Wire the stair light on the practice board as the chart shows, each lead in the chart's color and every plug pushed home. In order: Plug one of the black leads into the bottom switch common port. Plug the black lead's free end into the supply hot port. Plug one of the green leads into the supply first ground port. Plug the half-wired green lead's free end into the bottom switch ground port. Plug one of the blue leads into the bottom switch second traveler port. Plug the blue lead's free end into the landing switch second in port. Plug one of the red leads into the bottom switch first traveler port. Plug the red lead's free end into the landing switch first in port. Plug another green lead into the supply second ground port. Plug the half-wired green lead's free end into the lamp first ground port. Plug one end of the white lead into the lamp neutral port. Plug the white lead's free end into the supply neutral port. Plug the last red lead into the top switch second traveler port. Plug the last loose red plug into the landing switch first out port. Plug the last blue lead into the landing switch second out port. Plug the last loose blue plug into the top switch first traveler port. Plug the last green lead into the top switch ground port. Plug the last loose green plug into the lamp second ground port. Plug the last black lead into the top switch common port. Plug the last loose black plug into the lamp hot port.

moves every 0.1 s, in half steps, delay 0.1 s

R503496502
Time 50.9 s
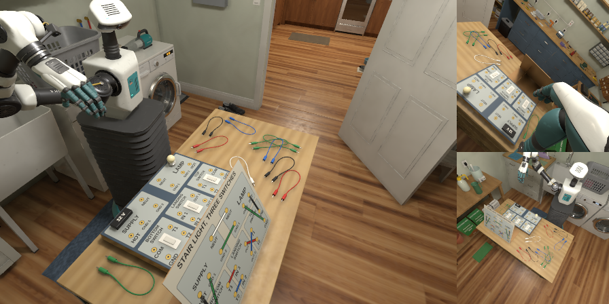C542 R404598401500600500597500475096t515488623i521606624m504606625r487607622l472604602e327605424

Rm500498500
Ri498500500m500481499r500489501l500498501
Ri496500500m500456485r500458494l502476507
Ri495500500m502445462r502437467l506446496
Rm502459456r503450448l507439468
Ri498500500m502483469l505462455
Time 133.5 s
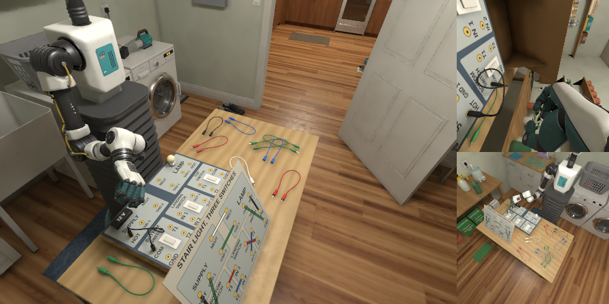C542 R427660363472560425589486456010t518529607i518565608m506544574r490540566l478539559e359674444

R475462459535496527500
R466494462538496533500
R460510470539494539500
R456512482539490539500
R458508493535488531500
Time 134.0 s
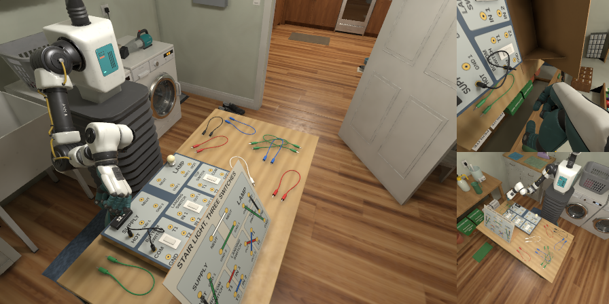C542 R419657353456571445589526462010t518529607i518565608m506544574r490540566l478539559e363661418

R466502501527488524500
R478498504519492515500
hold
hold
hold
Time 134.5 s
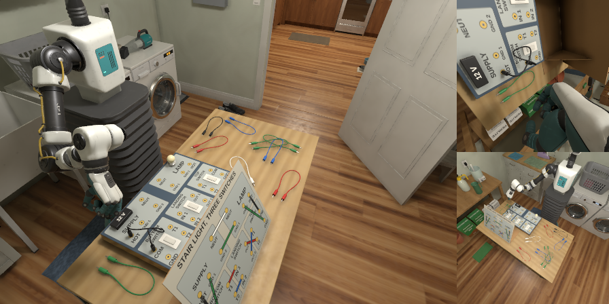C542 R412658353448572454585545474010t518529607i518565608m506544574r490540566l478539559e360654409

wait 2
B499498502
B496495505
B494491509
B492487513
B489483516
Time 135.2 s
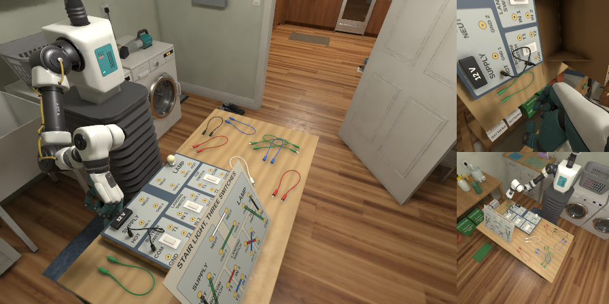C542 R413658353449572454586545475010t518529607i518565608m506544574r490540566l478539559e359654407

R497498501 B487480519
B485476522
B483473525
B481471528
B480469530
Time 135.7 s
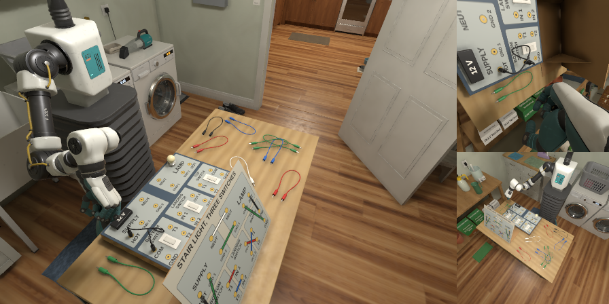C542 R413658349452572450587545482010t518529607i518565608m506544574r490540566l478539559e355654399

B479467532
B478465534
B477463535
B477462536
B476462536
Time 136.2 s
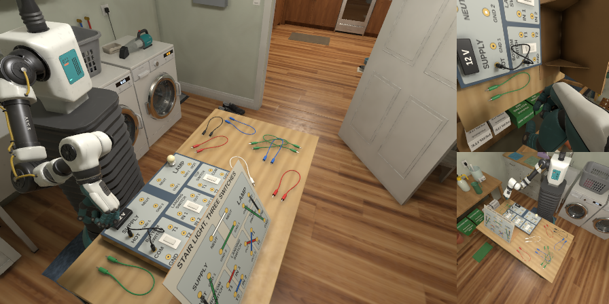C542 R414658343459572445589545493010t518529607i518565608m506544574r490540566l478539559e351654386

B476462536
B477462536
B477463536
B478465534
B478466532
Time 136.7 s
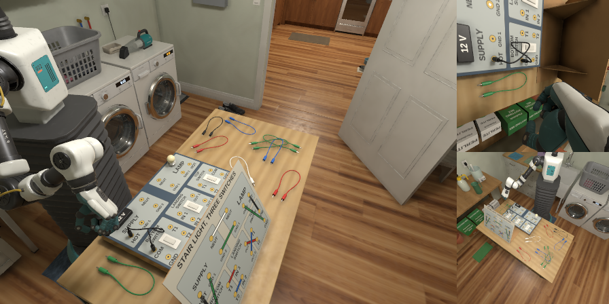C542 R416658336467572439589545505010t518529607i518565608m506544574r490540566l478539559e348654371

B480468530
B481470529
B483473526
B485476523
B487479521
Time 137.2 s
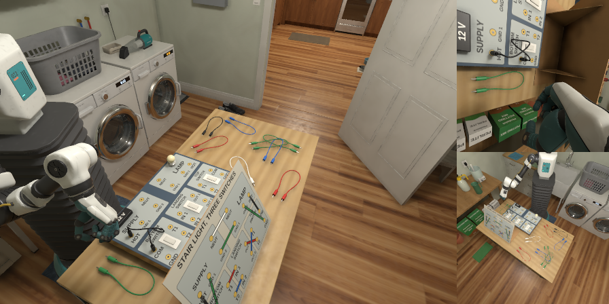C542 R418658331474572436588545515010t518529607i518565608m506544574r490540566l478539559e347654358

B489483517
B490486513
B493489510
B496494506
hold
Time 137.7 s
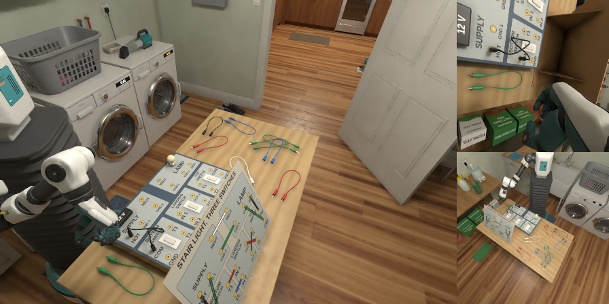C542 R420658329478572435587545520010t518529607i518565608m506544574r490540566l478539559e347655352

hold
hold
R507506478507494505500
R509516451517488511500
R502528426529486518500
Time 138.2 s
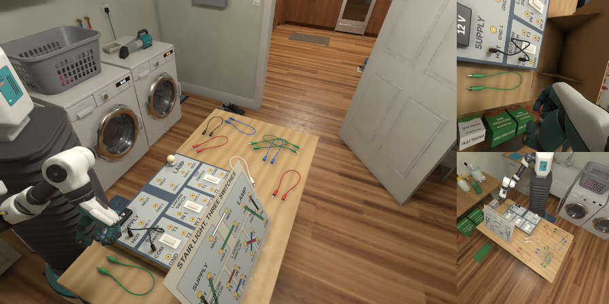C542 R421658328478573435586546523010t518529607i518565608m506544574r490540566l478539559e347653349

R490538416540486523500
R469544428548490526500
R451546452551494525500
R443550480553496522500
R446556509556496517500
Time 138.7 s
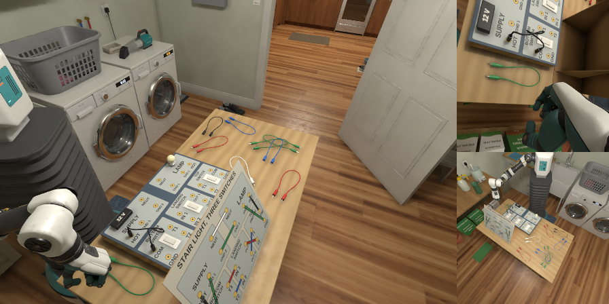C542 R416670310466586462572550549010t518529607i518565608m506544574r490540566l478539559e342635330

R455558534558496511500
R468558551557496502500
R481556567557496495500
R492554575556498490500
R501552566545500487500
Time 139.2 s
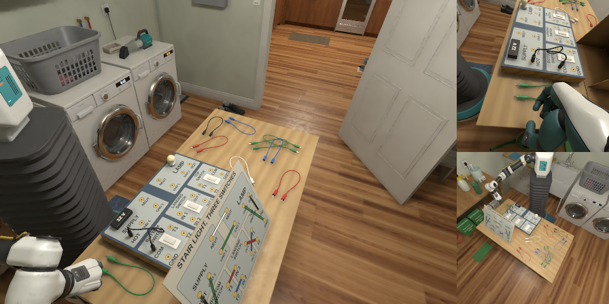C542 R405687320459591507565523572010t518529607i518565608m506544574r490540566l478539559e337633327

R505552549532500488500
R502544528516500494500
R501534513
R499516504
hold
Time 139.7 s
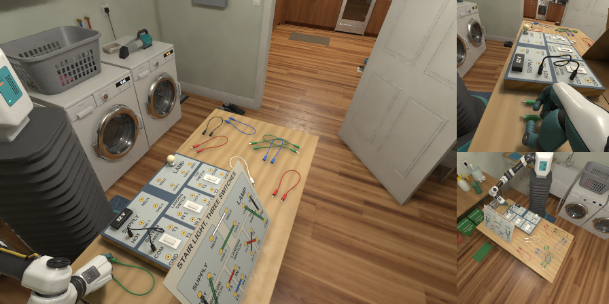C542 R406700332465589530566500575010t518529607i518565608m506544574r490540566l478539559e340640333

hold
hold
hold
R505514506
R513530513
R511532515
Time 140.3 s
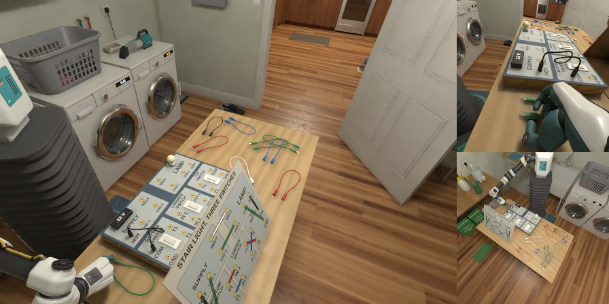C542 R407703332465589530566500575010t518529607i518565608m506544574r490540566l478539559e341641334

R506526509500500500500
R501522506
R498518503
R498508503
hold
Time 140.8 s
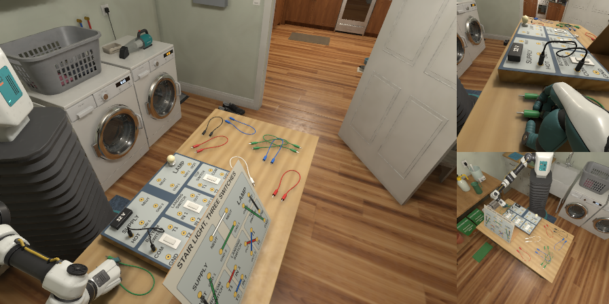C542 R409710334465589530566500575009t518529606i518565607m506544574r490540566l478539559e348644340

Rt499500500
hold
Rt499505500i500496501
R496502502
Ri500496500
Ri500495500
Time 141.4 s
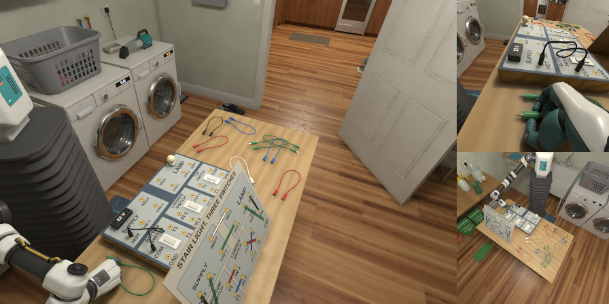C542 R409709334466589530566500575005t518533606i518562608m506544574r490540566l478539559e348644340

Ri500500501
Rt500501499i501497499
Rt501509495i502490495m500500498r500500497l501501498
Rt501515491i503484491m500500497
Rt501517491i503483491m500500497r500500497l501501497
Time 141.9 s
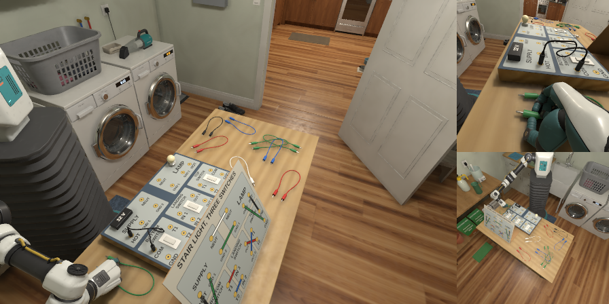C542 R409710334466589530566500575001t519535605i519558606m506544573r490540564l479539558e348644340

Rm500500497r500500497
Rt501517491m500500497l500500498
Rm500500497r500500497l500500498
Rm500500497l500500498
Rm500500497r500501497l500501498
R497498505
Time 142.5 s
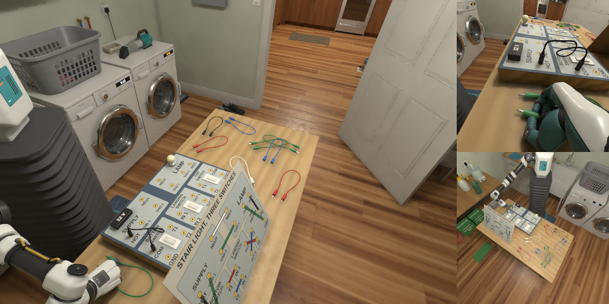C542 R409710333466589530566500575000t519536605i519557606m506544567r490540560l479540554e348644340

R497494505m500500497r500501497l500501498
R497486505
R498476503t501515491i503486492m500501498r500501498l500501498
R499466502t500511494i502490495m500501498
R501458506499500497500t499506496i501494497l500501499
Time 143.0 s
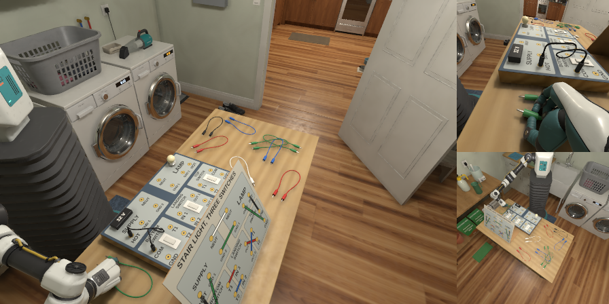C542 R409708334465589530566500575000t519536606i519557607m506544564r490542557l478541552e346644339

R504448508496500495500m500501499r499501499
R509436508495500494500t500507496
R512426511493500493500
R517420514491500489500
R519412518489500488500
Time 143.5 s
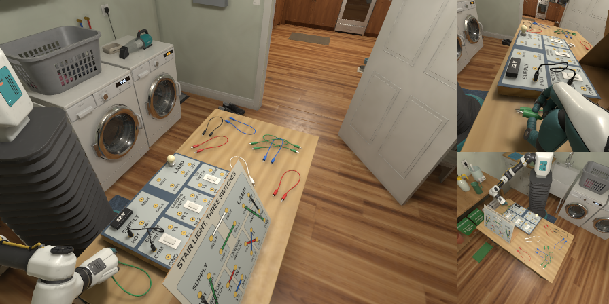C542 R411694335470592526566500575001t518535606i519557607m506545562r490543555l478542551e339639332

R522404520489500485500
R527398524485500483500m500500501
R530400523484500481500t501508496i502492496
R534396525482500480500i501493497
R535398527483502479500t500507497
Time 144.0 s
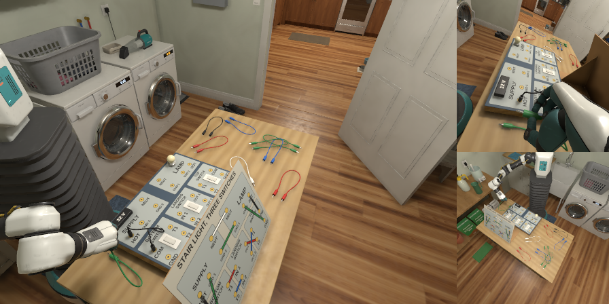C542 R419669340484598514566501575001t518535606i519557607m506545563r489543555l478542551e334627323

R535396527483502479500
R535398527482500480500
R535400527480498479500t501509496i502492496
R538400529481498478500
R538406533484496477500t501510495i502491495
